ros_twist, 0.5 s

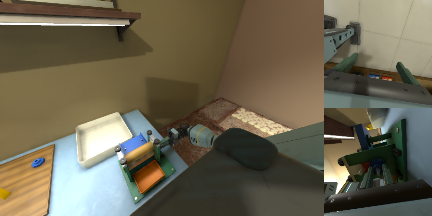R 424 -257 892, -2 100 0, 0 0 -100, 26. L 13 323 417, -1 0 -100, 2 100 0, 110. Base. Camera 101 -50 1446, 67 -46 -59, -57 -82 0

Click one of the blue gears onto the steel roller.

right_twist: {linear: {x: 0.000, y: 0.022, z: 0.001}, angular: {x: 0.00, y: 0.00, z: 0.00}}
right_gripper: {position: 0.000}
left_twist: {linear: {x: 0.000, y: 0.000, z: 0.000}, angular: {x: 0.00, y: 0.00, z: 0.00}}
left_gripper: {position: 0.110}
cmd_vel: {linear: {x: 0.000, y: -0.001}, angular: {z: -0.001}}
